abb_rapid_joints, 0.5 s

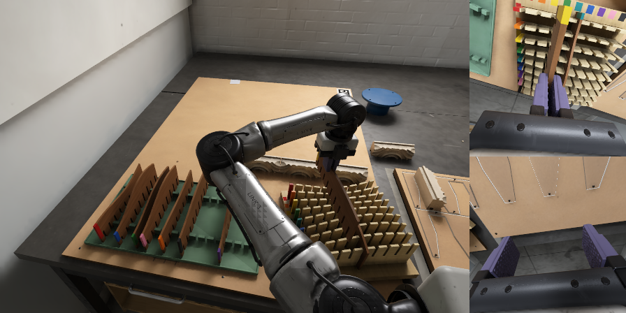R joints 84 76 -70 128 97 -101 52, 379 -360 220, 0 0 -100, 0 -100 0, 94. L joints 95 46 -83 109 -83 99 78, 491 208 242, 0 0 -100, 25 -97 0, 6. Torso joints 242. Camera -130 357 756, 75 16 -64, 20 -98 -1
T_ROB_R: MoveAbsJ [83.6,76.2,-70.4,127.7,97.0,-101.5,51.9], vmax, fine, tool0;
T_ROB_R: g_MoveTo 94.0;
T_ROB_L: MoveAbsJ [95.4,45.9,-82.8,108.9,-82.9,99.3,78.0], vmax, fine, tool0;
T_ROB_L: g_MoveTo 5.6;
Set_torso [241.5];

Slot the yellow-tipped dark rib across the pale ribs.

T_ROB_R: MoveAbsJ [83.5,76.3,-70.4,127.7,97.0,-101.5,51.9], vmax, fine, tool0;
T_ROB_L: MoveAbsJ [92.4,46.4,-83.9,110.0,-85.5,96.7,78.3], vmax, fine, tool0;
T_ROB_L: g_MoveTo 0.0;
